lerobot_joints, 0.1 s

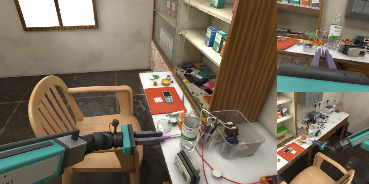R joints -48 61 69 -110 -51 -55, 663 388 736, 100 2 -7, 2 -100 0, 20. Torso joints 520. Camera 485 -172 1349, 12 83 -55, 99 -14 0
{"j1.pos": -48.0, "j2.pos": 61.1, "j3.pos": 69.3, "j4.pos": -110.2, "j5.pos": -50.9, "j6.pos": -55.3, "grip.pos": 16, "t1.pos": 519.6}

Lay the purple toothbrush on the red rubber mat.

{"j1.pos": -48.0, "j2.pos": 61.1, "j3.pos": 69.3, "j4.pos": -110.1, "j5.pos": -50.9, "j6.pos": -55.3, "grip.pos": 0, "t1.pos": 519.6}
